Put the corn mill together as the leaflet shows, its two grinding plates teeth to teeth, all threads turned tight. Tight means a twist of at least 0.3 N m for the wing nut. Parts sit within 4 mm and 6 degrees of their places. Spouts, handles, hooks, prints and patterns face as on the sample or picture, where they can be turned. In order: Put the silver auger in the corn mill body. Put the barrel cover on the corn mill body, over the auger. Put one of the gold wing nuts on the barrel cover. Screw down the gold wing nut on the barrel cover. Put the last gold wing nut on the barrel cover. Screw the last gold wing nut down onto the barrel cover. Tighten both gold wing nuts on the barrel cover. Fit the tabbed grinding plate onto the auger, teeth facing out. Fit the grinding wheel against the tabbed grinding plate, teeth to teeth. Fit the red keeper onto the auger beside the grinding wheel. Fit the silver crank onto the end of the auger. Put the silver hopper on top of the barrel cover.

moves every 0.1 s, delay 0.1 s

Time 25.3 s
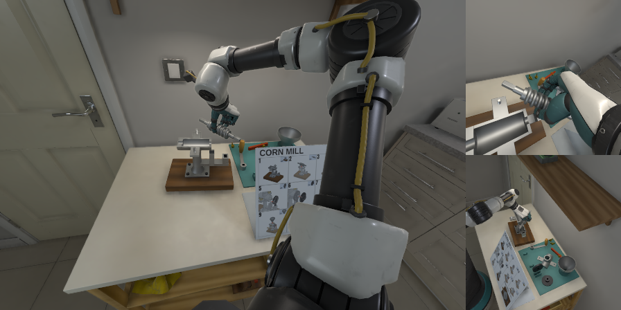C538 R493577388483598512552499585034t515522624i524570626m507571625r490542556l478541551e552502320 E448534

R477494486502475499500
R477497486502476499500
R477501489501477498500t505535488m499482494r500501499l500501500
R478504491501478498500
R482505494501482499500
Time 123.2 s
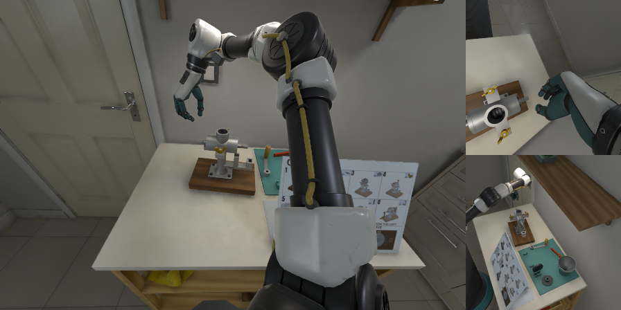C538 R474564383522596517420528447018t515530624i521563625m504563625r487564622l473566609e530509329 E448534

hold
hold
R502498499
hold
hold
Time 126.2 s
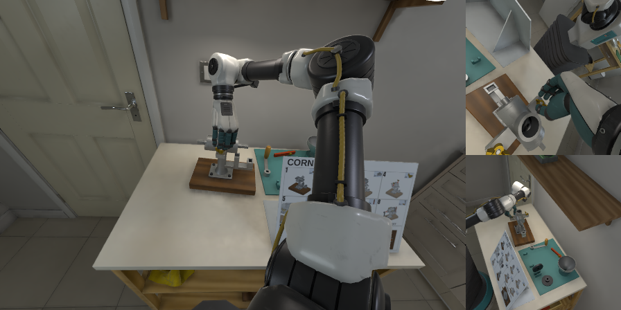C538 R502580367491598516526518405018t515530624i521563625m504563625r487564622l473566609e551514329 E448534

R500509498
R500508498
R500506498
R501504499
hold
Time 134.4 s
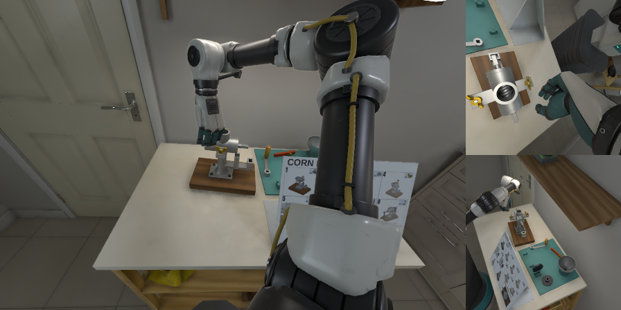C538 R486573366468590531555544429018t515531625i520564625m504563625r488563622l472566610e545503323 E448534

R490501510507472501500
R491499511508472501500
R491496511508473501500
R491493511507473500500
R492491513507474500500
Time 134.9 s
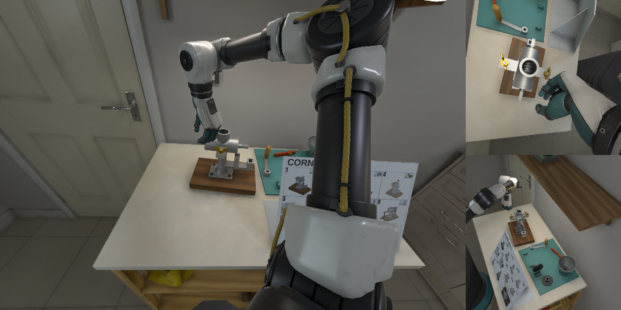C538 R480573372452585522580552472018t515531625i520564625m504563625r488563622l472566610e541500321 E448534

R493490514507473499500
R494490515507473499500
R495491515507473498500
R496493515507474498500
R497496516507474497500
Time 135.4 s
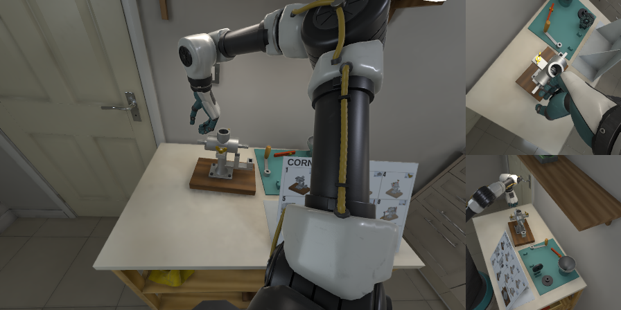C538 R476569380447585506584551521018t515531625i520564625m504563625r488563622l472566610e540500321 E448534

R498499516507474496500
R499500515507474495500
R500501514507474494500
R502501513507474494500
R504501512507474493500
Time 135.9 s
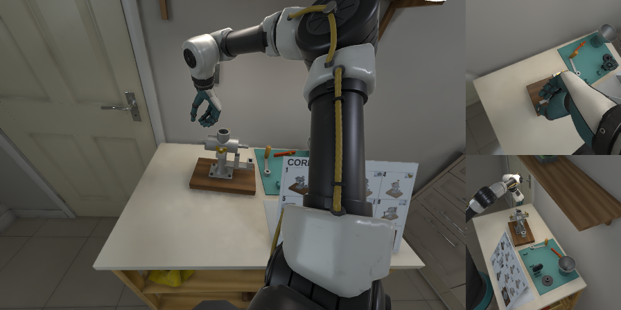C538 R476570389455589492567539564018t515531625i520564625m504563625r488563622l472566610e540502323 E448534

R507502510506475493500
R510503508505475493500
R513503507505475493500
R514503507505475492500
R514502506505475492500
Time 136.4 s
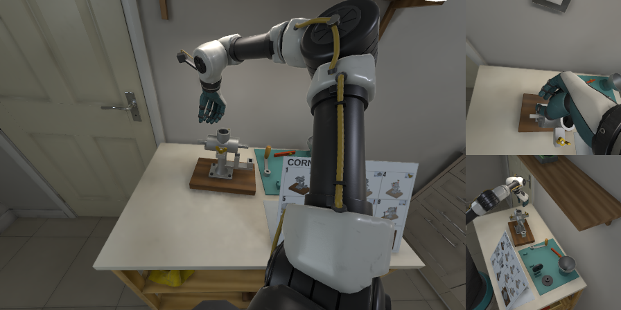C538 R482573394473595484533525591018t515531625i520564625m504563625r488563622l472566610e545506325 E448534

R515502504505475492500
R516502502504475492500
R516503501503474491500
R516505498503474491500
R516505496502476491500
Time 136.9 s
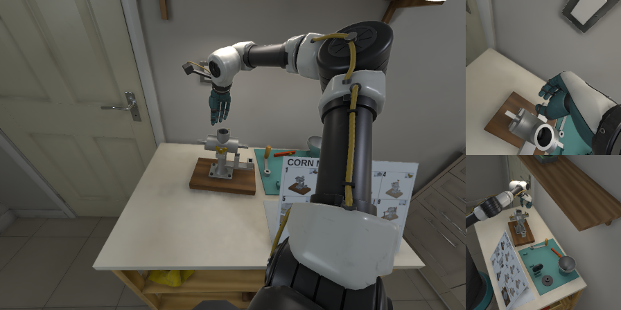C538 R491575397497599484490516598018t515531625i520564625m504563625r488563622l472566610e554511326 E448534

R514504495501480493500
R511503495501485495500
R507501495500492497500
R503499497500496498500
R501498498
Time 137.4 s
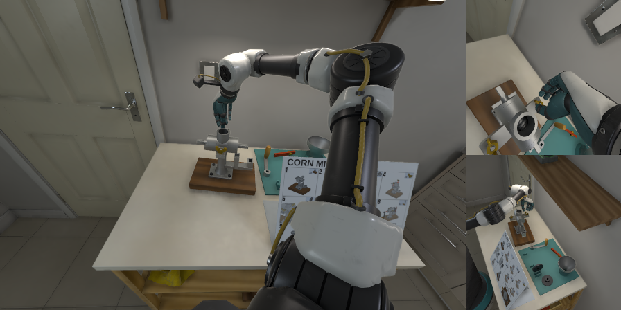C538 R497578395511598486464517592018t515531625i520564625m504563625r488563622l472566610e559515327 E448534

hold
hold
R500500498
R500503498500499500500
R500506497500498500500
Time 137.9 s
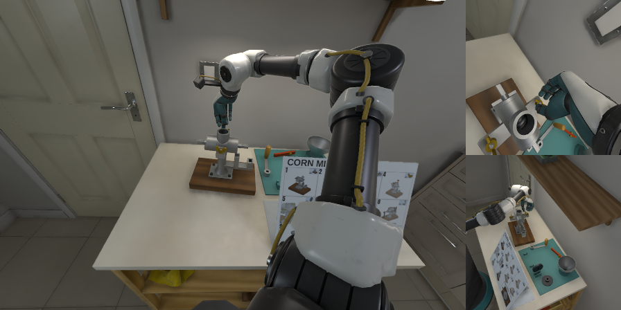C538 R497579395512598486463517591018t515531625i520564625m504563625r488563622l472566610e560516327 E448534

R500507497
R500508498
R500508499
R500507498
R500504498
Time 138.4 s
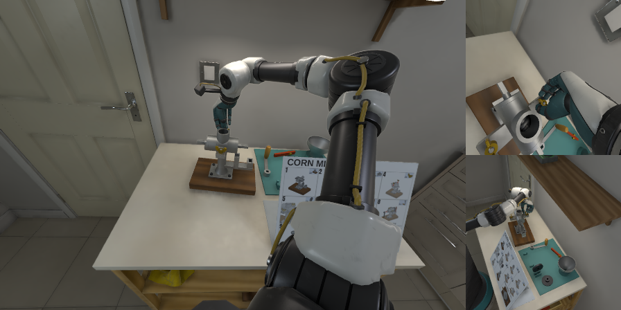C538 R497584395512598486462517591018t515531625i520564625m504563625r488563622l472566610e560518328 E448534

R500501498
hold
hold
Rt500505500i501495500m500495500r500495500l501494500
hold
Rt500505500i500495500m500499500r500495500l500494500
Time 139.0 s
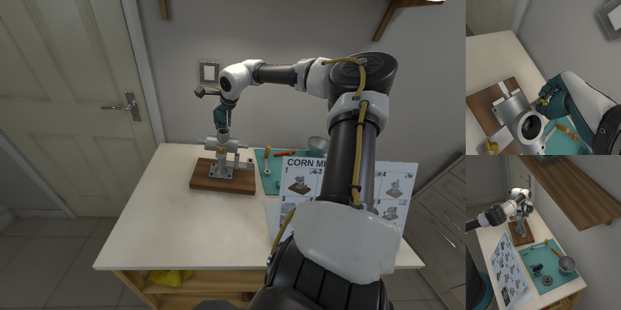C538 R497585395512598487462517591012t515534625i521560625m504562626r488560622l473562610e560518328 E448534

Rt500505500i500495500r500495500l500494500
Rt500505500i500495500r500495500l500494500
Rt500505500i500495500r500495500l500494500
Rt500505500i500496500r500495500
Rt502516493i499491496m500494497r500497499l500500499
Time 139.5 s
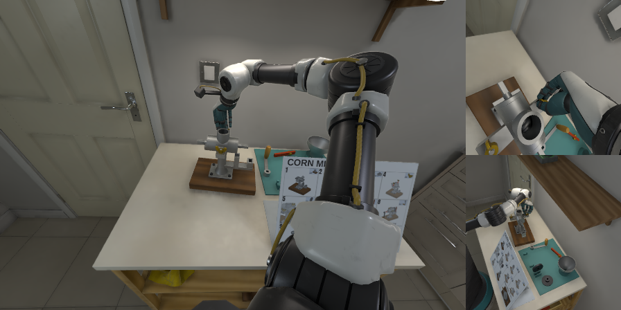C538 R497585395512598487462517591005t515539625i521555626m504562626r487554622l472553610e561518328 E448534

Rt504531483i498483491m500489495r501494498
Rt507542472i498477487m501486494
R501498499500501500500t507540474m501488495r501492497
R501497499500507500500m501488495
R500497500500513500500t506540475
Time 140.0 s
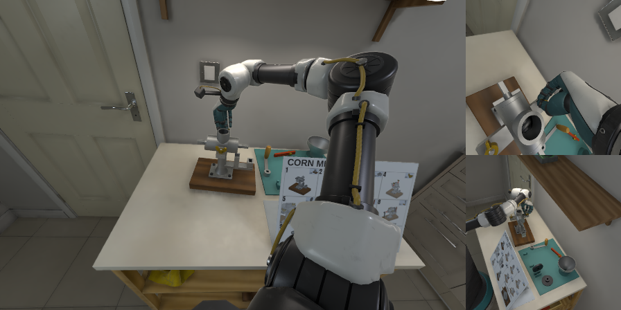C538 R497585395511598486467517593001t515541624i521553625m505561625r487555622l472555609e560518328 E448534

R500498501500517500500i498479489r501493497
R501498501500517501500
R501498501500513500500t508542474i498482491r502489495
R501498501499509500500i498485493
R502498501499508500500i498488494
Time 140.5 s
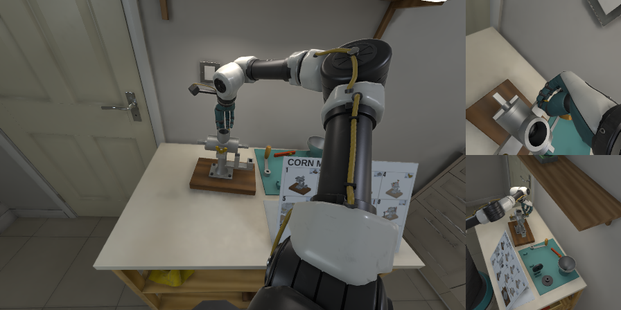C538 R497585396508598484486517598001t512539624i521549623m505561625r486557623l472555609e555514328 E448534

R502498501500507501500
R502498500500507500500
R501498498500499500500t512544473i502487493
hold
hold
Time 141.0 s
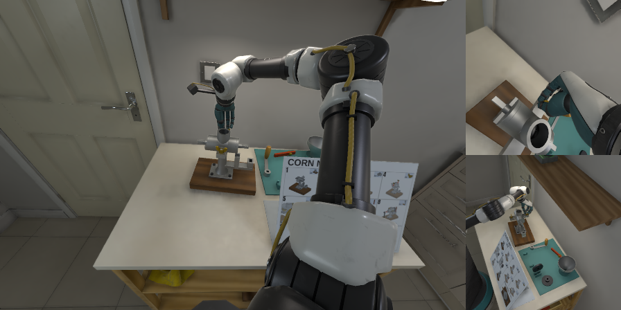C538 R497585396508598484488516598002t512538624i520549623m505561625r487558623l472555609e555514328 E448534

hold
Rt512544472i499489494r502488494
R501498499499502500500
R501498500499504500500
R502498500499506500500
R502498501499508500500
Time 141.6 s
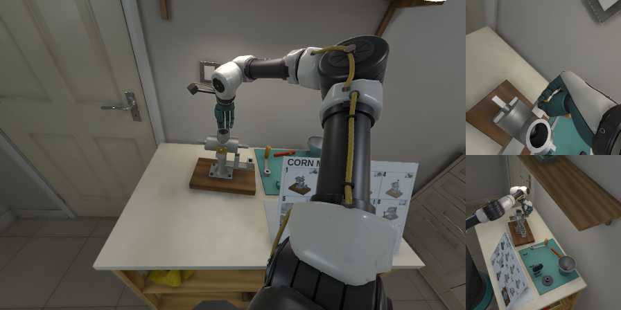C538 R497585396507598483491517598002t512538624i517549623m505561625r487558622l472555609e554513328 E448534

R502498501499507500500
R502498500500505500500
hold
hold
R502498499499495500500t510534484i502491497m500491497r501492496
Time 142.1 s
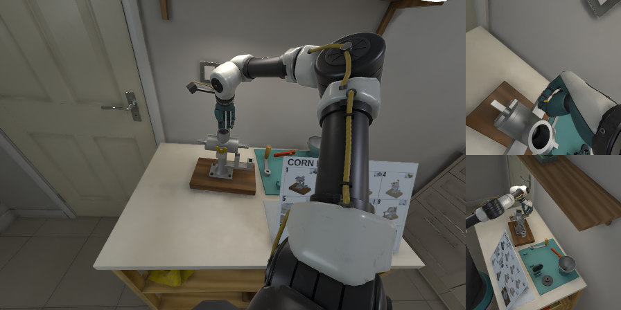C538 R497585396506598483496517598002t512538624i517549623m505561625r487558622l472555609e553513328 E448534

R502498498499489500500t503511497i501498499m500497499r500497499
R502498497500486500500t500498500i499501500m500501500r500502500l500501500
R501498497500486500500t499496500i498503499m500504500r500505501l500504500
R501498497500491500500t499493500i499505500m500506500r500506500l500507500
R501498498500496500500t501492500i500509501m500507500r500506500l500508500
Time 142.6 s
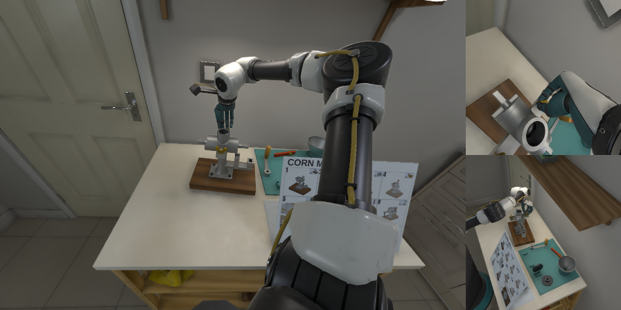C538 R497585395510598484476518595008t512535625i517553623m505563625r487561622l472557609e557516328 E448534

Rt502495500i502511502m499501500r500503500l500508500
Rt502499500i502507502m499497500r501501500
Ri503503501
R500498498t501501500
R500496498i502500500
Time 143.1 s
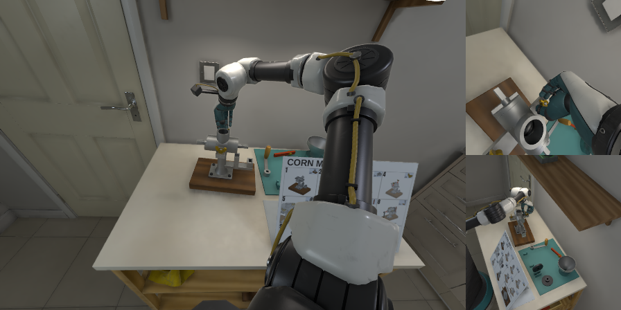C538 R497585395510598484474518595019t514530625i520563625m504564625r488564622l472566609e557516328 E448534

R500494498
R500489498
R500484498
R500480499
R500478499
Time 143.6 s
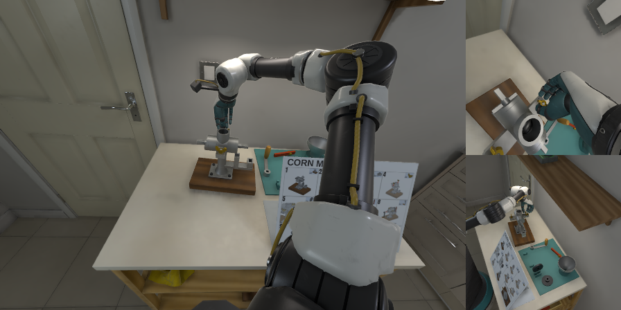C538 R497579395510598484474518595018t515530625i521563625m504563625r488564622l472566609e557514327 E448534

R500480499
R500484499
R500490499
R500495499
hold
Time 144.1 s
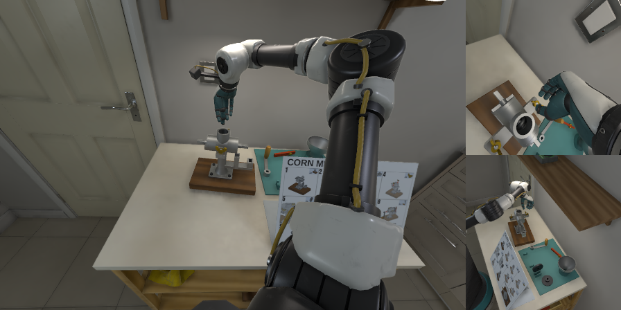C538 R497573396510598484474518595018t515530625i521563625m504563625r488564622l472566609e556511325 E448534

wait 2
R500498498t500496501i500506502m500503501r500499499
Rt500483502i501520503m500513502r501489493l502495499
Rt500469501i502530501m501528502r501479475l505482489
Rt501464498i502534497m502535500r502477456l507473471
Rt501473496i502524496m502530498r501487457l505479460
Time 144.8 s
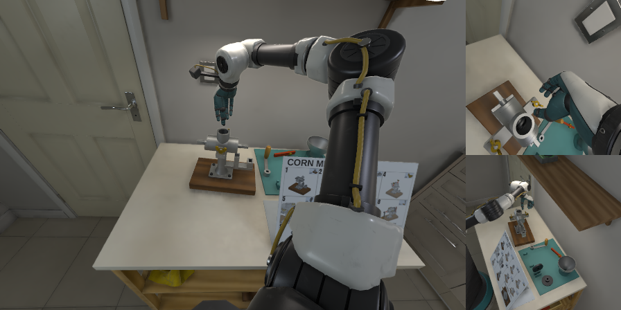C538 R497573396510598484474518595062t514508627i522587628m504583628r489547605l476553602e556511325 E448534

Rl502491467
Rr500501488l500500480
Rr500501496
Rr500501497
Rt500501500i500499500m500499500l500500498
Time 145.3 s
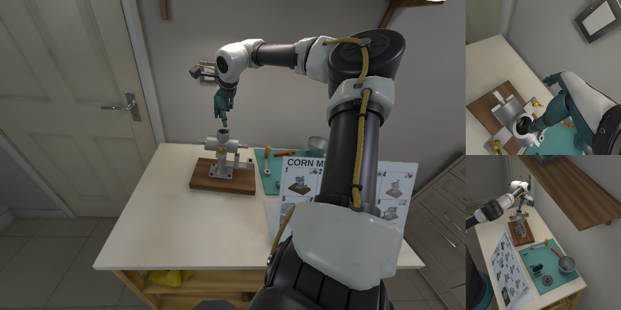C538 R497573396510598484474518595096t515488623i524606624m506606625r490540567l479539561e556511325 E448534

R503497499500500498500
R506496500500500496500
R510495502500499494500
R514494503500498492500
R516493503500498490500
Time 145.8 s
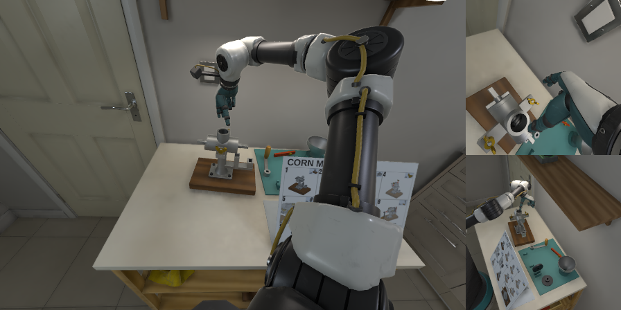C538 R501571397518597484474520594096t515489623i524605624m506606625r490540566l478539560e555510325 E448534

R515494503500498490500
R511495501500499493500
R507496500500499496500
R504497499
R501498499500500499500
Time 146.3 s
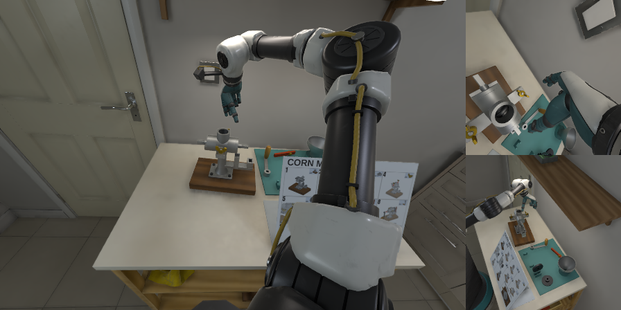C538 R507570399529594484475524594096t515489623i524605624m506606625r490540566l478539560e553509325 E448534

hold
hold
R500498498501500500500
B499499499
B495496496
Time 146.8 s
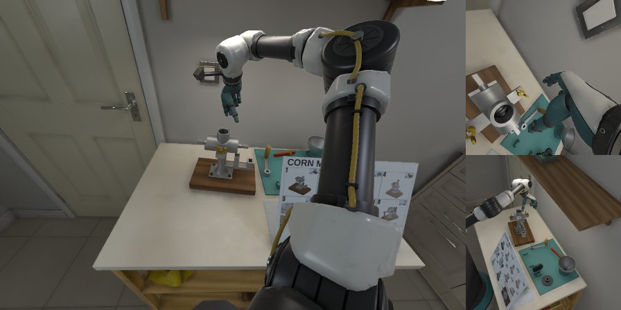C538 R507570399530594485475523594096t515489623i524605624m506606625r490540566l478539560e553509325 E448534

B489490491
B483484486
B477479481
B473475477
R502498498 B471473476
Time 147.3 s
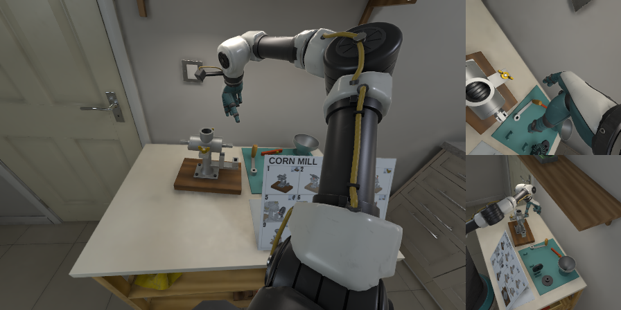C538 R508570399530594485475523594096t515489623i524605624m506606625r490540566l478539560e551510325 E448534

B469472474
B469473475
B472475477
B475478479
B480482483
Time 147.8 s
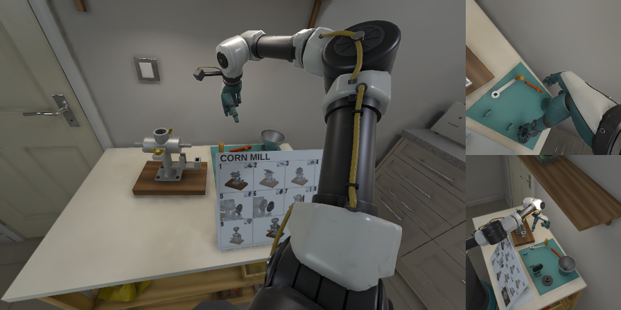C538 R506570399530594485475523594096t515489623i524605624m506606625r490540566l478539560e552509325 E448534

B486487488
B493492493
hold
hold
hold
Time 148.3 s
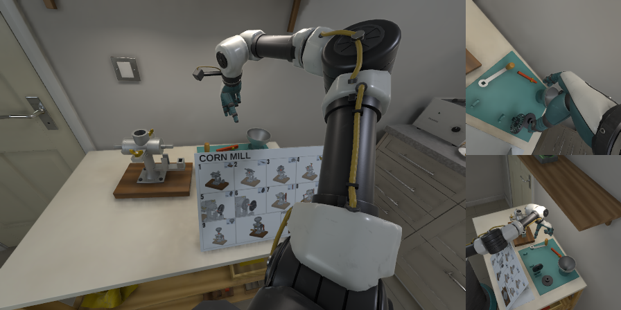C538 R507570398530594485475523594096t515489623i524605624m506606625r490540566l478539560e553509325 E448534

hold
hold
hold
hold
hold
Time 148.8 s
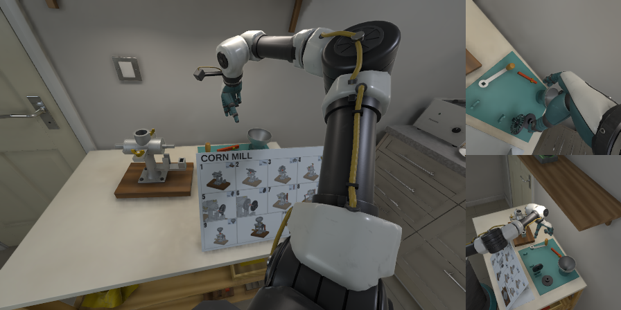C538 R507570399530594485475523594096t515489623i524605624m506606625r490540566l478539560e553509325 E448534

hold
hold
hold
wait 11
R502504497500499497500
R504511495499498493500
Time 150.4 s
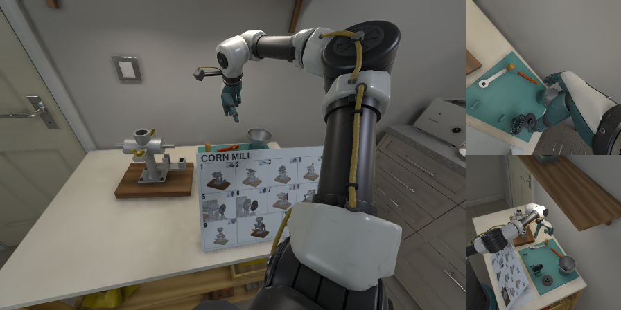C538 R507570399530594485475523594096t515489623i524605624m506606625r490540566l478539560e553509325 E448534

R507521492498496488500
R510531490497494483500
R513540487496492479500
R515545485496491476500
R516547484496490475500
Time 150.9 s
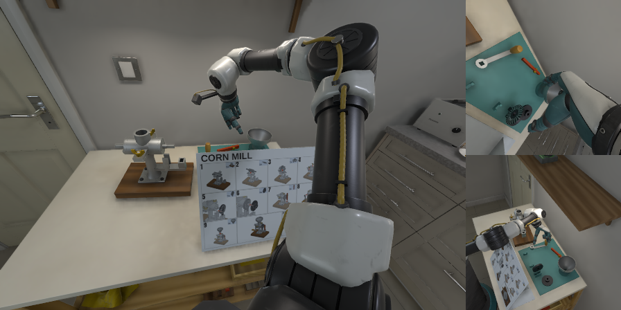C538 R513586394558580484474536589096t515489623i524605624m506606625r490540566l478539560e545511329 E448534

R517546484496491475500
R518545483496491476500
R518543483496491477500
R516535486497492481500
R512525490498494487500
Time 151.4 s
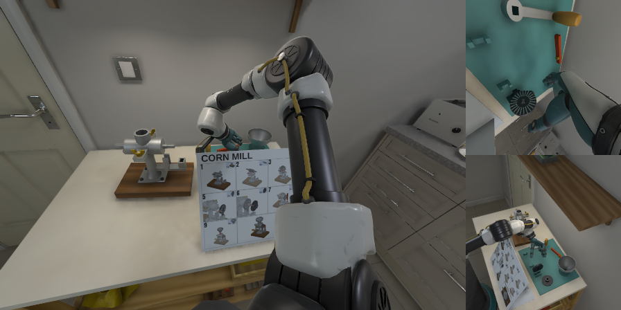C538 R525612386590543493480555581096t515489623i524605624m506605625r490540566l478539560e529519335 E448534

R507514493499496492500
R503505496
R501500497500500499500
hold
hold
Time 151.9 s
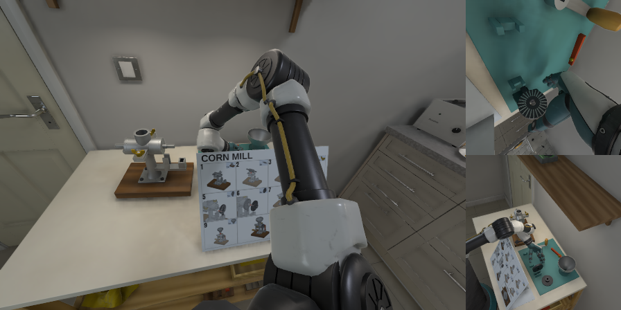C538 R527616384593535496482558580096t515489623i524605624m506605625r490540566l478539560e525521336 E448534

R500498499
hold
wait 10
R503500499
R507501498500499500500
R512503498
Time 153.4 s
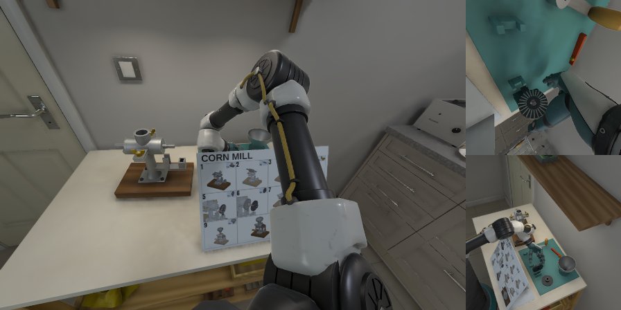C538 R528617384593536496482558580096t515489623i524605624m506605625r490540566l478539560e526522336 E448534

R516504498
R516504498
R514503498
R509502498
R505500498
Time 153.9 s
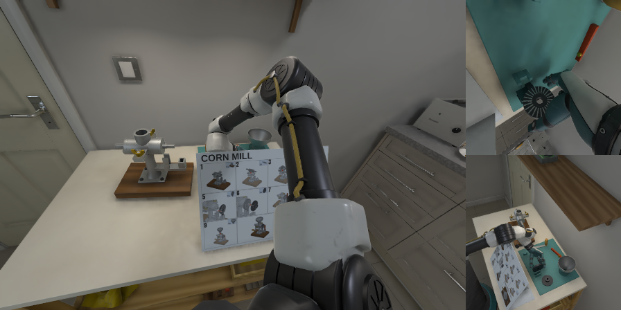C538 R535619384593536496481558580096t515489623i524605624m506605625r490540566l478539560e534524337 E448534

R503499499
hold
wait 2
Rt500503501i500498501m500498500
Rt500510501i500491501m500495500
Ri500492501
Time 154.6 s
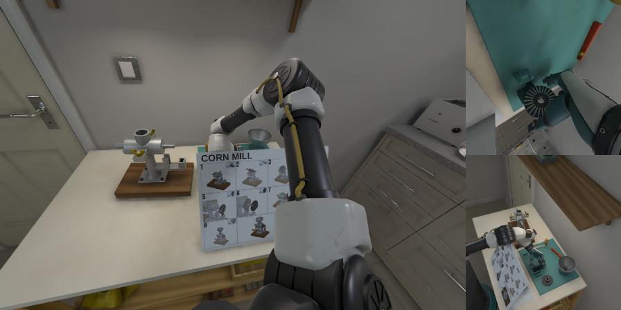C538 R536620384593536496481558580095t515492624i524602625m506603625r490540566l478539560e534524337 E448534

Rt500507501m500495500
Rt500507500i500496500m500495500
Rt499507500i500495500m500495500
Rm500495500
Rt500499500i500496500m500495500
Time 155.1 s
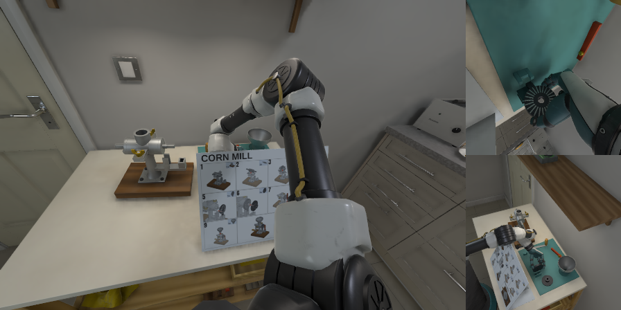C538 R536620384593536496481558580077t515502624i524593625m506596625r490540566l478539560e534524337 E448534

Ri500501500m500495500
Ri500501500m500495500
Rm500495500
Rt500512501i500494501r500500499l501500499
Rt501526499i499487500m500490499r500500497l501500497
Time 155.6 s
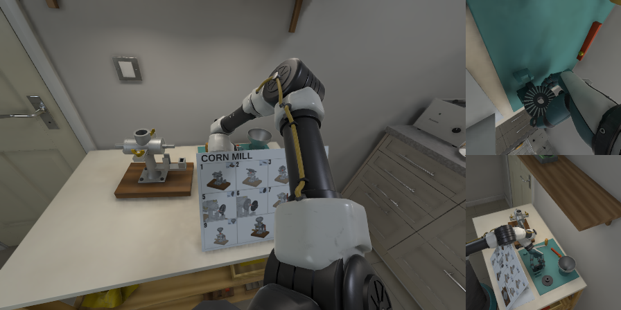C538 R536620384593536496481558580076t515501624i524593626m506591625r490540566l479539560e534524337 E448534

Rt502539496i499481500m500483498
Rt502539495m500482497r500500497l501500497
Rt502538494i499481499m500480497r500500497l501500497
hold
Rr500500497l500500498
Rr500500497l500500498
hold
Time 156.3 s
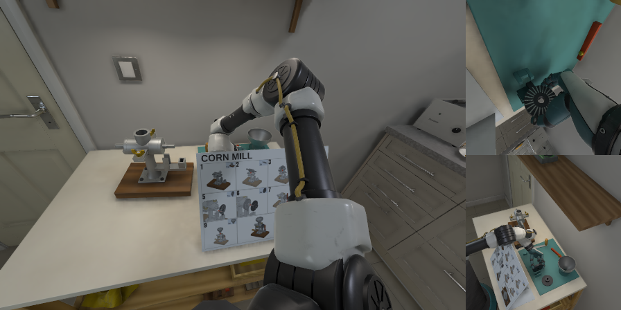C538 R536620384593535496481558580072t515504624i525591625m506591625r490540560l479539554e534524337 E448534

R500495498r500501497l500501498
R500492498
R500485498
R500478498
R498475496501503501500i497480500r500501499l500501499
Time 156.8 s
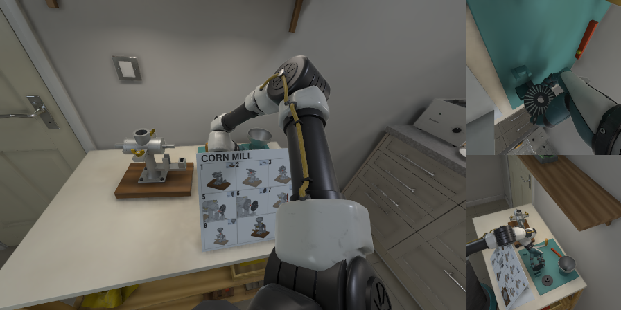C538 R536613384593536496481557580072t516504624i525591625m506591625r490541557l479540552e538522336 E448534

R497475494501507502500
R494478492502513503500
R491482489502518503500r499502499l500501499
R489486487502521504500
R489488486503523504500
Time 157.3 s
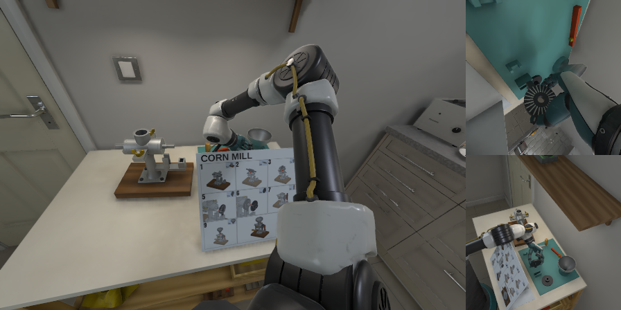C538 R532606379587542474499554584072t517504624i524592625m506591625r490543556l478542551e537518334 E448534

R489489486503524504500
R489489486502524505500
R488489487502525505500
R488489487502524504500t499537494
R487490487502524504500
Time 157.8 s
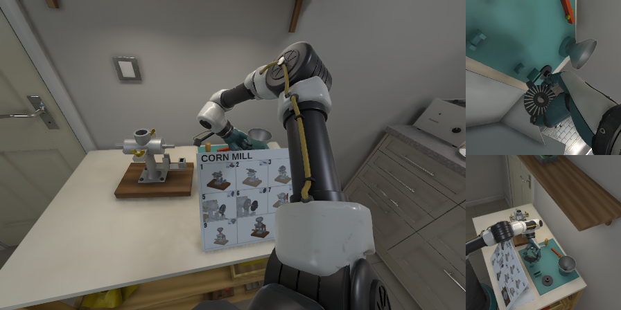C538 R524601370560550438536552578072t517504624i524591625m506591625r490543556l478542550e534518334 E448534

R487490488502524504500
R487490489501525504500
R487491490501524504500
R486492490500524504500
R485492491500525503500
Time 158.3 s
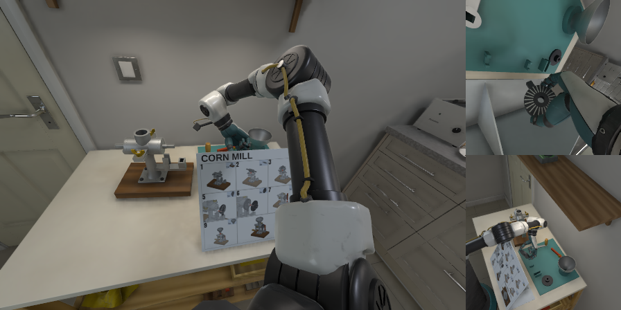C538 R514598364523555420563554555072t516504624i524591626m506591625r490543556l478542550e535520335 E448534

R485492492500525503500
R485492493500524504500
R485492494499524504500
R485492495499525503500t498537494i498480499
R484492496498525503500
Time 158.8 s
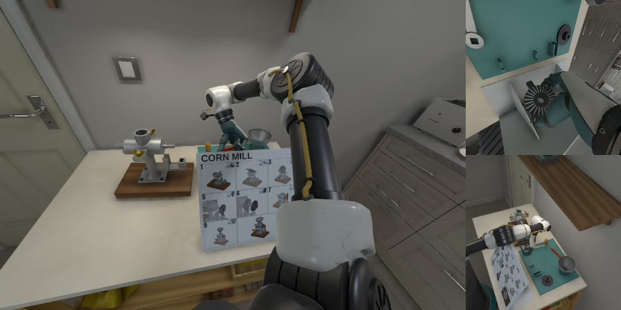C538 R505595362486555417577558525072t516504624i524591625m506591625r490543556l478542550e539523336 E448534

R483492497498525503500
R484493498498524503500
R484493499498524503500
R483493499498524503500
R482492500497524503500
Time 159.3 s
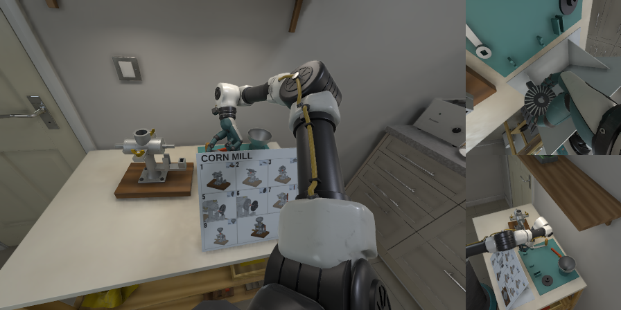C538 R494592362447550431577563487072t514504624i524591625m506591625r490543556l478542550e545525336 E448534

R481492501497524503500
R481493501497524503500
R481493501496524503500t502537495
R481493503496524503500
R480493504496524502500
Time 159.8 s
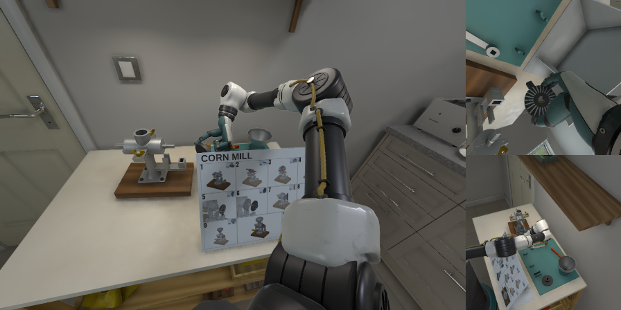C538 R482589365419543459559564451072t515504624i524591625m506591625r490543556l478542550e552528335 E448534

R480494503496524502500
R479495504496524503500
R479496504496523503500
R478499504496523502500
R478501504496523502500
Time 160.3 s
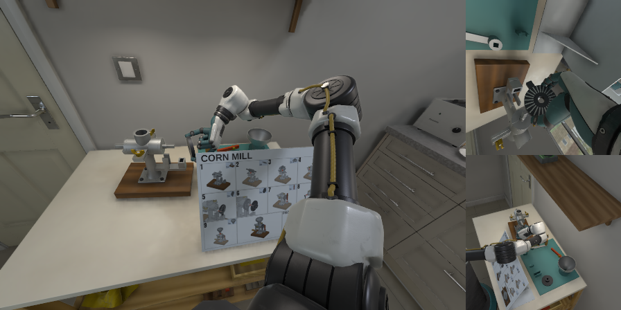C538 R469589370407537498525560424072t515504624i524591625m506591625r490543556l478542550e558530334 E448534

R481502503497520502500
R485502502498516502500
R491501500499510501500
R496499499500504501500
R499498499500501501500
